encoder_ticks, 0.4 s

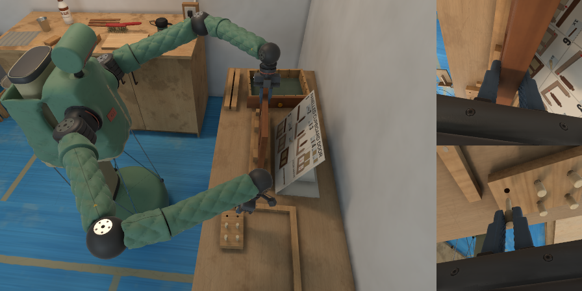R joints 104 61 -105 92 107 -101 -144, 756 -475 94, -31 3 -95, -8 -100 0, 12. L joints 108 23 -94 79 -65 83 -39, 875 -29 271, -2 -27 -96, 100 -8 0, 24. Torso joints 499. Base. Camera 721 -1030 1096, -4 66 -75, 100 3 -3
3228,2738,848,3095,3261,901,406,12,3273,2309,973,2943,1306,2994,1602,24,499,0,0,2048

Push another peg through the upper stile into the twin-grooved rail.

3280,2740,876,3196,3202,979,503,0,3273,2309,972,2944,1303,2992,1603,0,498,0,0,2048
